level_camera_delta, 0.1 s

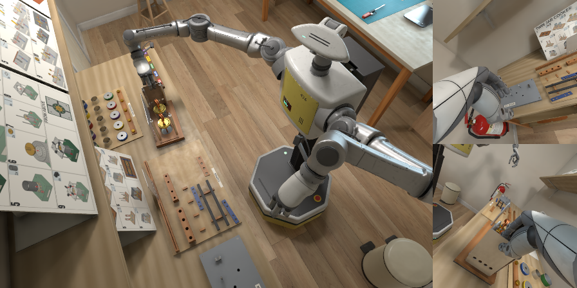R -420 1037 996, 6 97 -25, 37 -25 -90, 0, tips 18 47 132, 26 61 136, 6 60 136, -11 45 63. L 130 807 273, 0 100 0, 76 0 65, 35, tips 14 -25 134, 26 -77 136, 7 -77 135, -11 -43 71. Base. Camera 2061, -7 85 52, 100 8 0

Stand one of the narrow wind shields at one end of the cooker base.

R496508499501500499501t501508497i499495498m501497498r500500500 L500500500500500500499t499500500i500501500r500500500 B500500500
